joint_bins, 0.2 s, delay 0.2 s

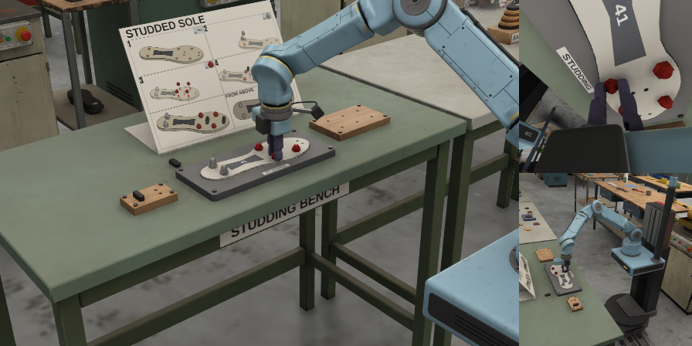R joints 4 54 34 79 -51 68 -62, 652 152 918, 0 0 -100, 98 -18 0, 15. Torso joints 528. Base. Camera -480 1065 1608, 71 -54 -45, -62 -79 -3

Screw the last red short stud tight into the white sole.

118 125 111 126 145 124 201 0 128 128 128 128
